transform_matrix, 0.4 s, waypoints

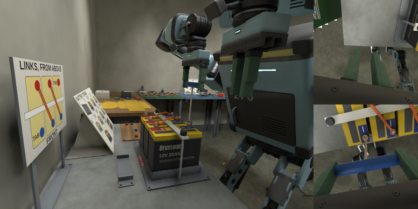R 383 -77 325, -1 0 -100, -14 -99 0, 99. L 471 176 334, -1 0 -100, -34 -94 1, 20. Base. Camera 751 364 352, -44 -88 -19, -90 44 5
right matrix: 0.990 -0.140 -0.006 0.383 -0.140 -0.990 -0.001 -0.077 -0.005 0.001 -1.000 0.325; gripper: 0.099
left matrix: 0.939 -0.343 -0.007 0.471 -0.343 -0.939 -0.004 0.176 -0.005 0.006 -1.000 0.334; gripper: 0.020
base: 0.000 0.000 0.000

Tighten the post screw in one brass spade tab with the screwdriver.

right matrix: 0.708 0.706 -0.004 0.383 0.706 -0.708 -0.003 -0.076 -0.005 -0.001 -1.000 0.326; gripper: 0.089
left matrix: 0.939 -0.343 -0.007 0.470 -0.343 -0.939 -0.004 0.176 -0.005 0.006 -1.000 0.334
